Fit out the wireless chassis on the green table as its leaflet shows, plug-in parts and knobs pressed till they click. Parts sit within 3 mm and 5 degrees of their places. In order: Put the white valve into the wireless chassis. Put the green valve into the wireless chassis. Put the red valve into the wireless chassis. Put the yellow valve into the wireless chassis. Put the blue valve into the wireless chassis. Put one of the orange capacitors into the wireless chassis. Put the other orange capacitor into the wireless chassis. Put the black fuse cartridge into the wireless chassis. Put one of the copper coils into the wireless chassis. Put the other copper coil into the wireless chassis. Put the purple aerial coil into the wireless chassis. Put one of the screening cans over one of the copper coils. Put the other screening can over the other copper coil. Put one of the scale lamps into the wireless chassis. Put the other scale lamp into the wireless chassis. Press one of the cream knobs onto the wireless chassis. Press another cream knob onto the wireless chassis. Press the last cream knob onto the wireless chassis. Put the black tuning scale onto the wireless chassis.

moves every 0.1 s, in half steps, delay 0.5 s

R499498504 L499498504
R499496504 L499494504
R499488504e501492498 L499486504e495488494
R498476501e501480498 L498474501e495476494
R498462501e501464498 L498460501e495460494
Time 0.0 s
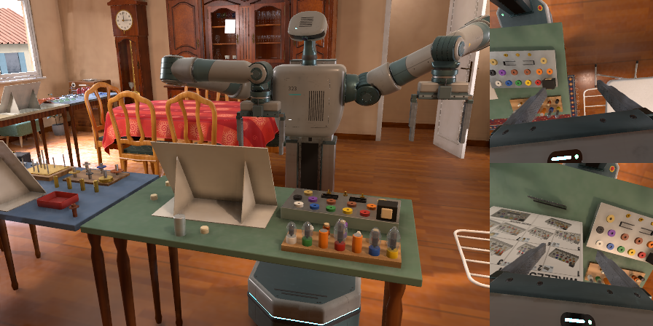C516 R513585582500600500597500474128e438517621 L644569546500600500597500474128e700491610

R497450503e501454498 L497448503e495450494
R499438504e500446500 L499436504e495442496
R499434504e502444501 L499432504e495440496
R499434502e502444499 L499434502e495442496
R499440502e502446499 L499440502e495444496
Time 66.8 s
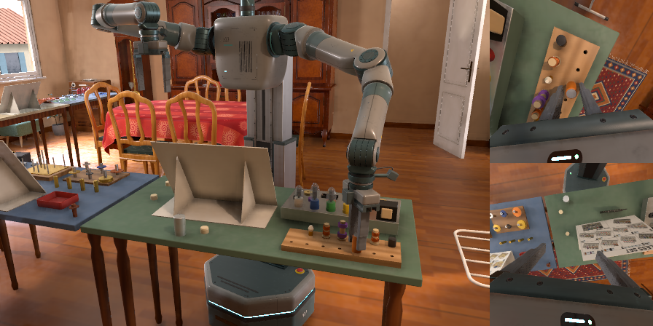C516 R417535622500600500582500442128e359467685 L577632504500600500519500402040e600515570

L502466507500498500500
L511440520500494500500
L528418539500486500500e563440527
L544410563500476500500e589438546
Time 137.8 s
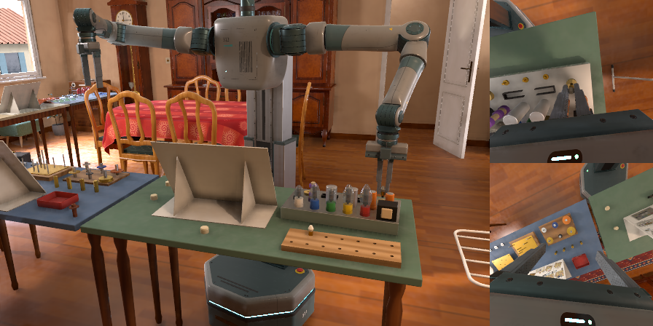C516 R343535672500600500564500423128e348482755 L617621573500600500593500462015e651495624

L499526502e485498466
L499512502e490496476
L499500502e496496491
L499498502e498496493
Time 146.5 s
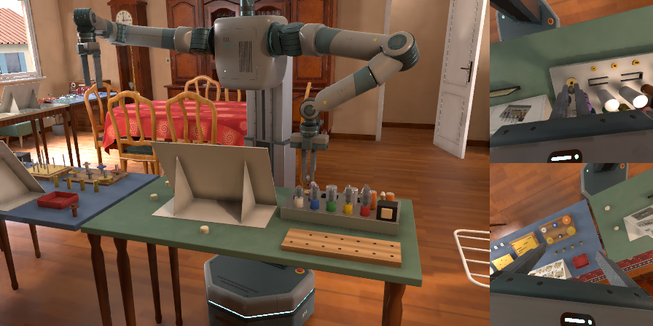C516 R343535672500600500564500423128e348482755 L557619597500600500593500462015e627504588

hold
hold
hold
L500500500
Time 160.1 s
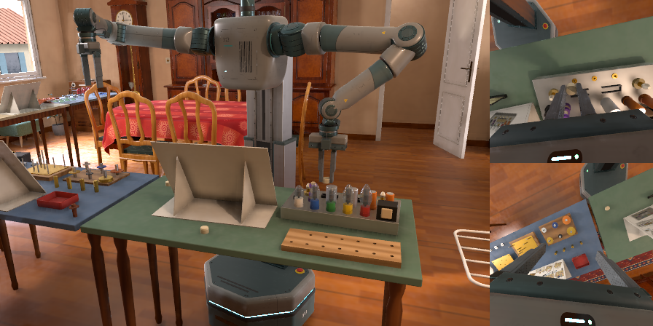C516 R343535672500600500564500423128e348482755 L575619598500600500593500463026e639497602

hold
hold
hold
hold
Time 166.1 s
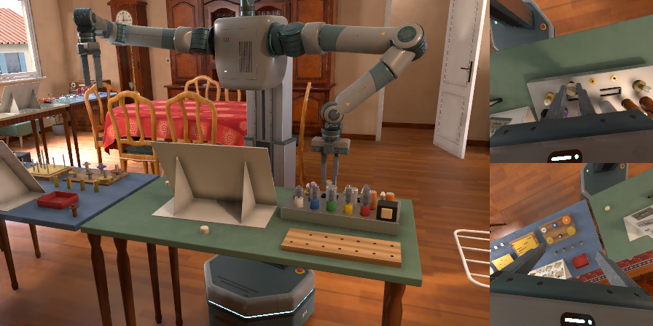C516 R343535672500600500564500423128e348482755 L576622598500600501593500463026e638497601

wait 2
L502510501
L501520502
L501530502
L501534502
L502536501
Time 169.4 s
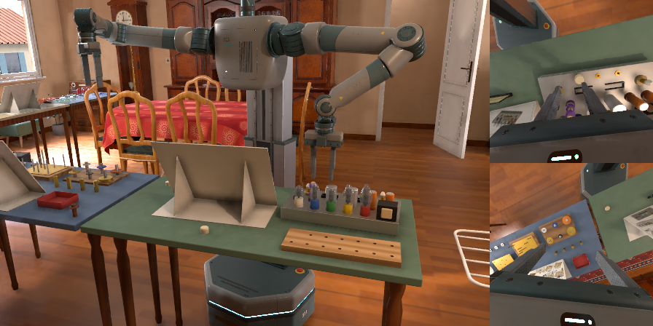C516 R343535672500600500564500423128e348482755 L567616599500600500593500462052e636499598

L364502531
L363502533e340558443
L365504536e336552455
L366504540e335546465
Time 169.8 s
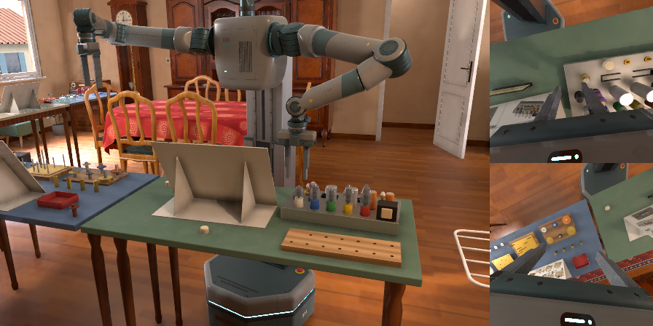C516 R343535671500600500564500423128e348482755 L543615601501600500593500462052e616510580

L369504543e338544478
L368504547e340544491
L371506550e346540501
L370506552e349540512
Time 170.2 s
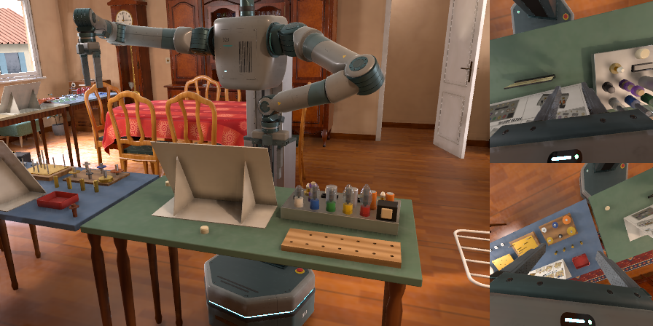C516 R343535672500600500564500423128e348482755 L520616606501600500593500462052e590521567

L374508555e352536522
L375508557e356532529
L376508562e360528537
L377510564e366528546
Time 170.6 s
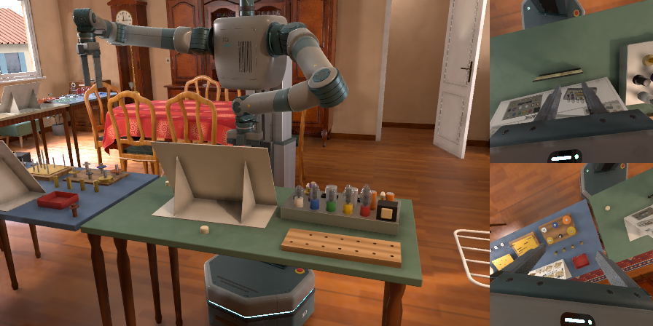C516 R343535672500600500564500423128e348481756 L497617612501600500593499462052e562529562

L381510567e370526554
L382510570e376524560
L383512572e381522565
L385514575e385520573
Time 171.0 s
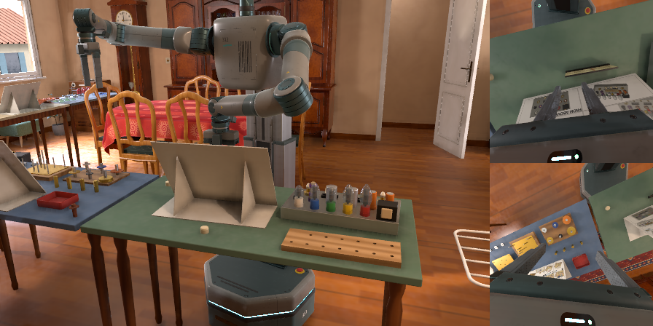C516 R342535672500600500564500423128e348481756 L474618621501600500593499462052e536536565

L386516577e389520580
L389518580e394520586
L391522583e400520592
L397526581e410518595
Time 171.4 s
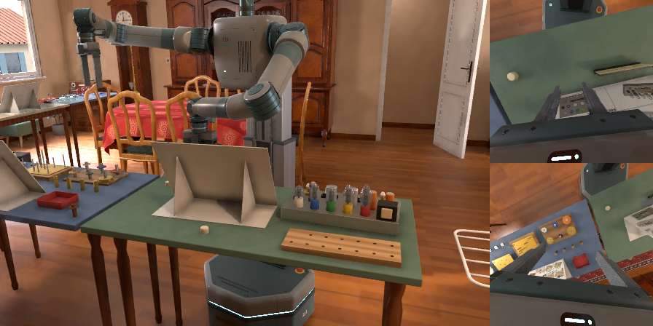C516 R342535672500600500564500423128e348481756 L453620633501600500593499462052e513540574

L416536567
L442544550
L469540528
L488530511
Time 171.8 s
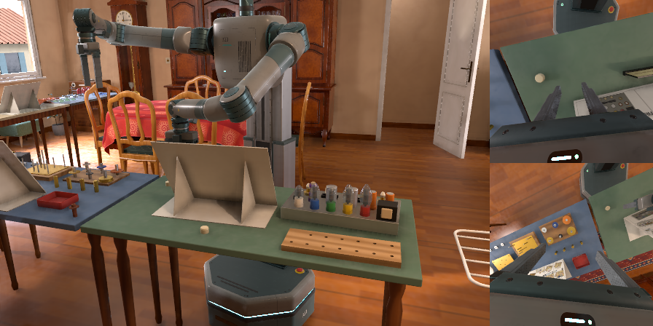C516 R342535672500600500564500423128e348481755 L433623646501600500593499462052e493544587

L498516501
hold
hold
hold
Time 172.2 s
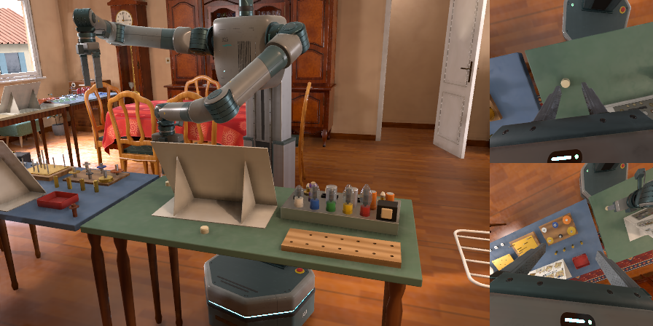C516 R342535672500600500564500423128e348481755 L418629658501600500593499462052e480547602

hold
L504498501
hold
hold
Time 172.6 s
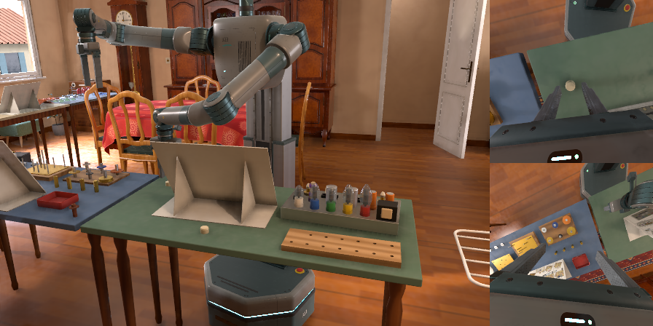C516 R343535672500600500564500423128e348481755 L416633659500600500593500462052e480549605

L504498499
hold
L504498499
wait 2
L498518499
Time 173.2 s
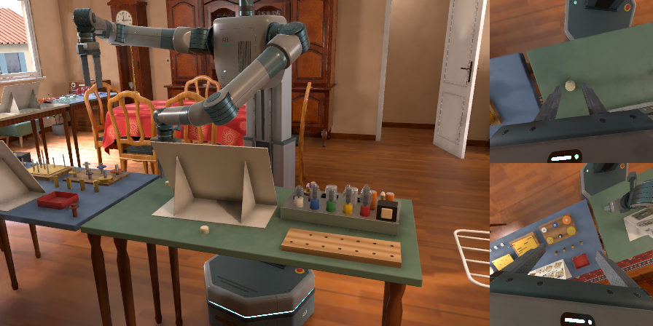C516 R343535672500600500564500423128e348481755 L416633659500600500593500462052e480549605

L496536499
L496542501
L499532502
L502518501
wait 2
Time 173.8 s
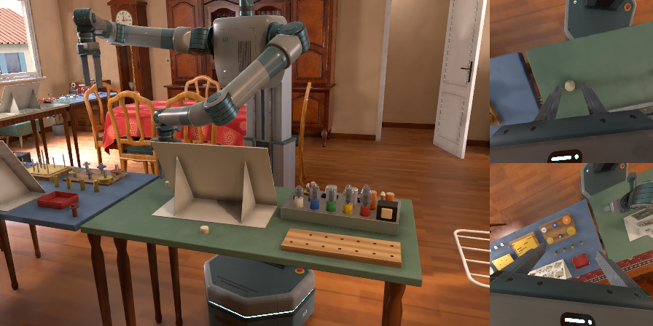C516 R343535672500600500564500423128e348481755 L416635659500600500593500462052e480550605

hold
hold
hold
hold
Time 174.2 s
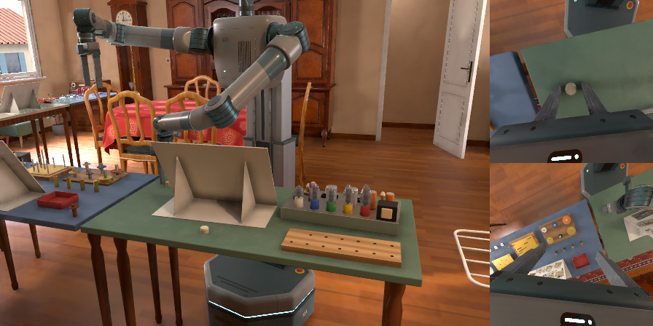C516 R342535672500600500564500423128e348481755 L415640659500600500593500462052e480553608

L500498500
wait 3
L502498501500500500460
L502498501500500500460
L504498501500500500468
hold
L504494501
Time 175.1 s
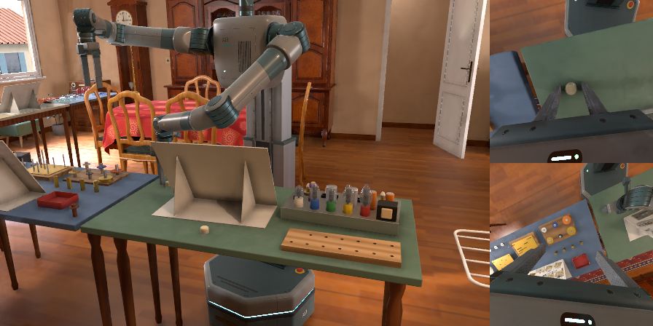C516 R343535672500600500564500423128e348481755 L415641659500600500593500462052e480553608

L504478499e495486490
L510460493e498478479
L532448476e515472454
L558444458e538474434
L584448441e562476416
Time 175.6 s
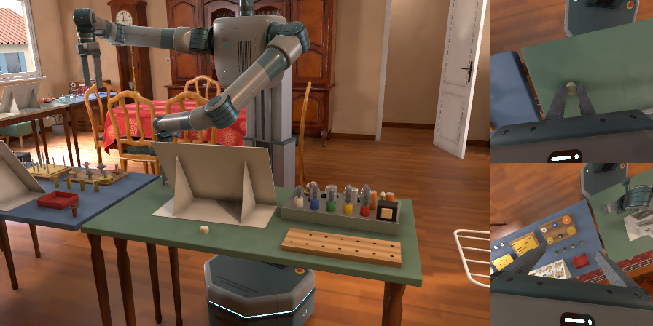C516 R343535672500600500564500423128e348481755 L415641659500600500593500462027e480553608

L600454429e576476410
L610462423e589476409
L613466425e596476413
L617472426e601476419
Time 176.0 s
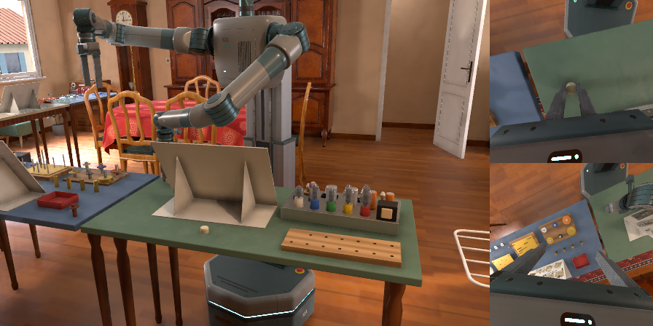C516 R342535672500600500564500423128e348481755 L416636658500600500593500462027e481550604

L619474428e607476425
L621476429e612474430
L622478431e616472436
L625480434e621470441
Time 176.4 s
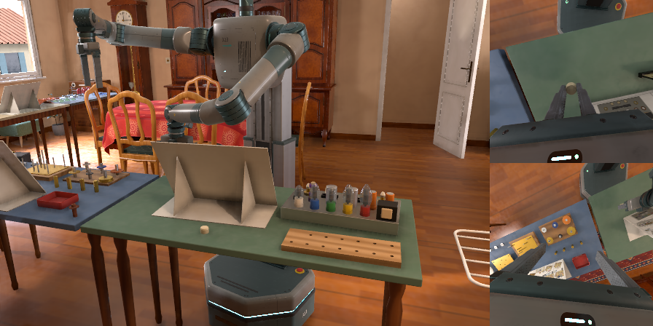C516 R343535672500600500564500423128e348481755 L431628646499600500593501462027e493546589

L627480437e627468449
L626480439e631464457
L627482441e635462464
L629484444e639460472
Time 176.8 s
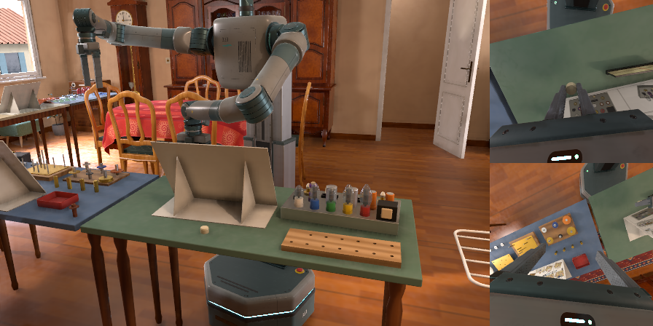C516 R343535672500600500564500423128e348481756 L451623634499600500593501462027e512542576

L630486446e645460482
L630486448e648456491
L633488451e654454501
L632488455e655450510
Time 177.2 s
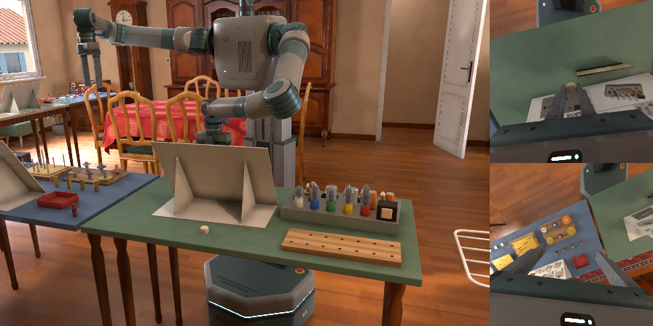C516 R343535672500600500564500423128e348481756 L472620623500600500593500462027e534537566

L633488457e656448522
L634488460e657442533
L636490462
L637492465
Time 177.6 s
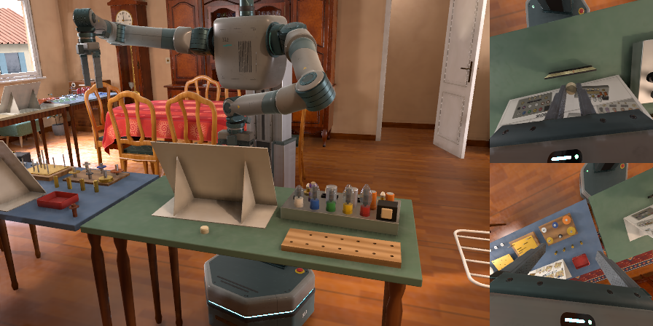C516 R343535672500600500564500423128e348481756 L493617613500600500593500462027e559530562

L636494469
L636494471
L637496473
L638496476
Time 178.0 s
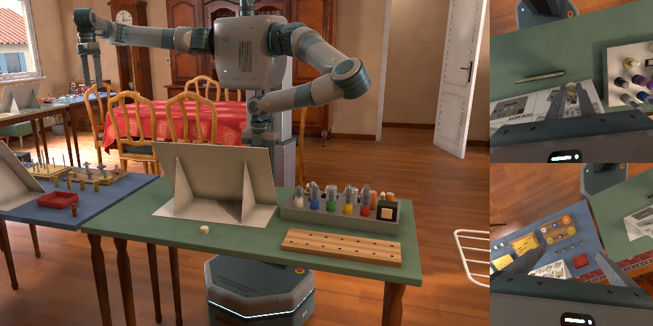C516 R343535672500600500564500423128e348481756 L516615605500600500593500462027e586521566

L638498477
L639500480
L639502482
L639508486e577444601
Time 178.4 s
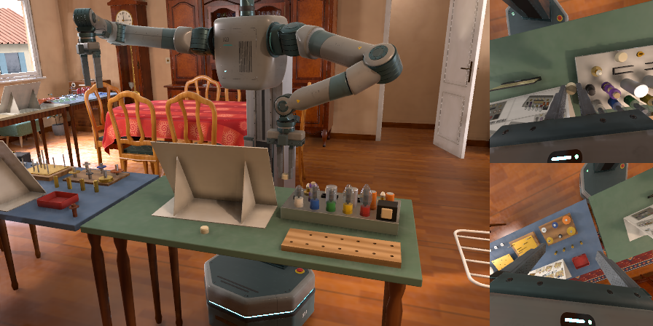C516 R343535672500600500564500423128e348481756 L539614599500600501593500462027e613511577

Re501494498 L634514489e563454591
L610526492
L580534496498500499500
L544534498
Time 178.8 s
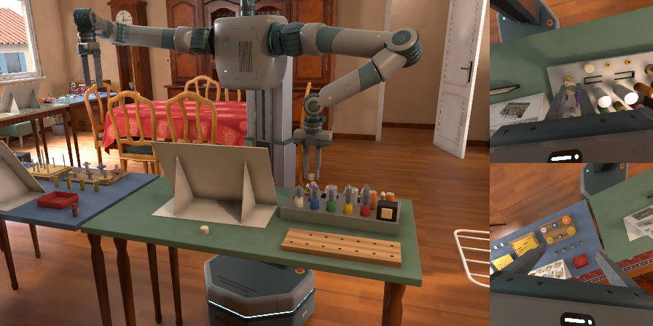C516 R343535672500600500564500423128e348481755 L562614595500600501593500462027e633500595

L519526499
L504516501
L501506502
hold
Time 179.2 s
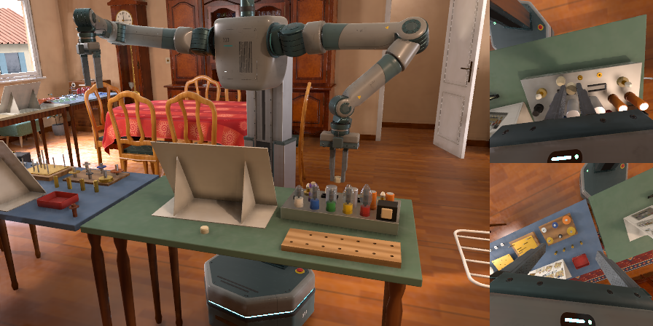C516 R343535672500600500564500423128e348481755 L585617593500600501593500462027e644492611

hold
hold
hold
hold
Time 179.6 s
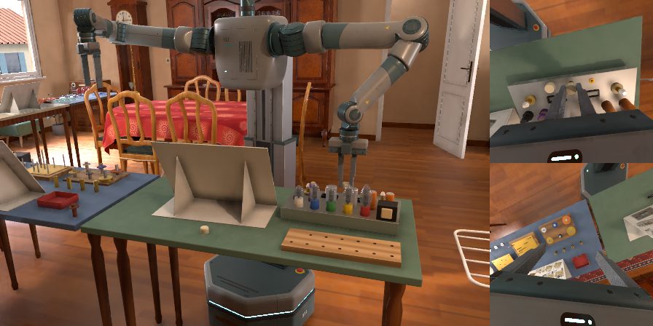C516 R343535671500600500564500423128e348481755 L590622592500600500593500462027e644492611

hold
L499500502
hold
L499500502
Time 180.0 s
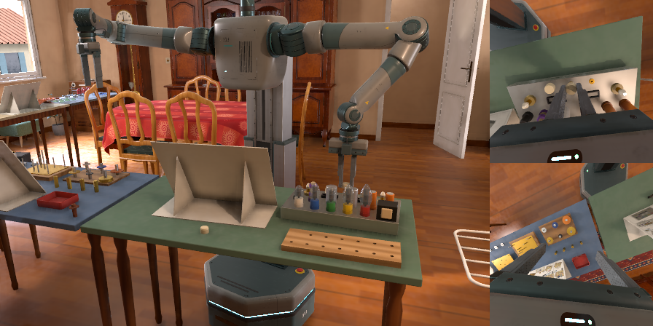C516 R343535672500600500564500423128e348481755 L590622592500600500593500462027e644492611

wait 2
L499506502
L499514502
L499526502
L502532501
L501534502
L501530502
L501514502
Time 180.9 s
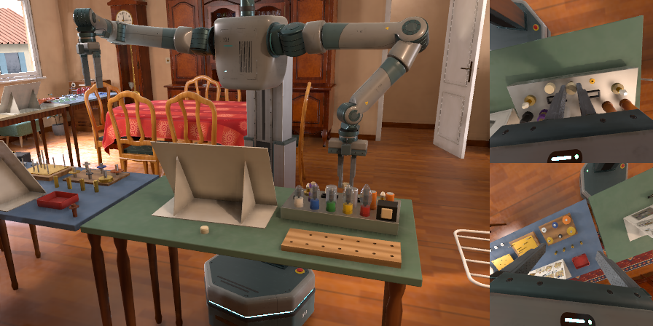C516 R343535672500600500564500423128e348481755 L590623592500600500593500462027e644492610

L499500502
hold
L499498502
hold
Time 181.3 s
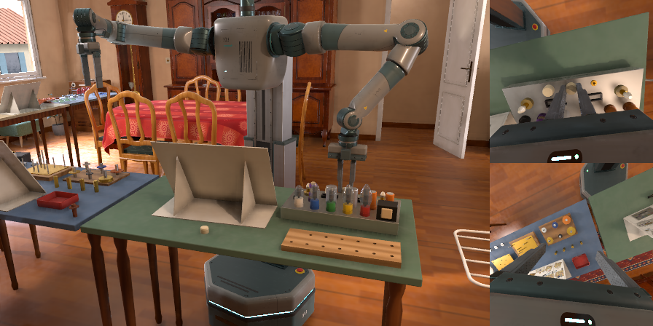C516 R343535672500600500564500423128e348481755 L590628592500600500593500462027e642494606

hold
L499498502500500500525
L499496502
hold
